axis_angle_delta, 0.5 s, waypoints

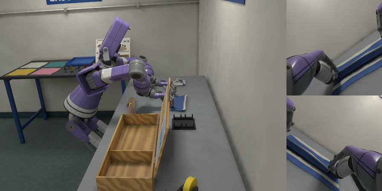R 546 -50 893, 53 0 -85, 85 0 53, 0, tips 17 47 122, 29 52 125, 4 53 125, -13 47 122. L 552 156 894, 53 0 -85, -85 1 -53, 0, tips 16 -45 122, 22 -56 125, 4 -53 124, -12 -50 122. Base. Camera 671 -1718 1628, -17 91 -37, 99 16 -6

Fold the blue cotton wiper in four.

right position: 0.0 -0.1 0.0; rotation: -0.83 0.02 -0.56 0.1; gripper: 3.5; thumb: -0.2 -2.8 0.3; index: -0.7 2.0 0.0; middle: 0.0 1.8 0.0; ring: 0.0 2.2 0.0
left position: 0.0 0.0 0.0; gripper: 3.3; thumb: -0.1 2.5 0.3; index: -0.1 -1.7 0.0; middle: 0.0 -1.5 0.1; ring: 0.0 -2.0 0.0
